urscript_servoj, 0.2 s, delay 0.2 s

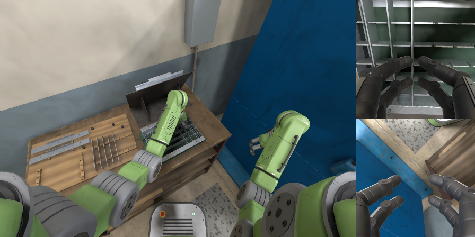R joints 35 -17 58 75 110 160 -2, 384 -410 107, 0 0 -100, 22 97 0, 40, tips 18 -28 146, 18 28 147, -18 28 147, -18 -28 147. L joints -23 28 7 75 127 139 88, 545 4 69, 2 -2 -100, -48 88 -3, 7, tips 19 11 146, 18 -12 146, -18 -11 146, -18 11 146. Torso joints 789. Base. Head 0 53. Camera 98 7 768, 60 0 -80, 0 -100 0
servoj([0.6128, -0.2892, 1.0059, 1.3147, 1.9138, 2.7866, -0.0436]) # right
rq_move(174) # right
set_thumb([0.018, -0.028, 0.146]) # right
set_index([0.018, 0.028, 0.147]) # right
set_middle([-0.018, 0.028, 0.147]) # right
set_ring([-0.018, -0.028, 0.147]) # right
servoj([-0.3953, 0.4888, 0.1174, 1.3073, 2.2204, 2.4284, 1.5423]) # left
rq_move(242) # left
set_thumb([0.019, 0.011, 0.146]) # left
set_index([0.018, -0.012, 0.146]) # left
set_middle([-0.018, -0.011, 0.146]) # left
set_ring([-0.018, 0.011, 0.146]) # left
set_torso([0.789])
set_base([0.000, 0.000, 0.0000])
set_head([0.0001, 0.9332])

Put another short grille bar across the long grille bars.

servoj([-0.2521, 0.2754, 0.3357, 1.4225, 1.9643, 2.7410, 1.1364]) # left
rq_move(241) # left
set_thumb([0.019, 0.012, 0.146]) # left
set_index([0.018, -0.012, 0.147]) # left
set_middle([-0.018, -0.012, 0.147]) # left
set_ring([-0.018, 0.011, 0.147]) # left
set_base([0.000, 0.000, -0.0001])
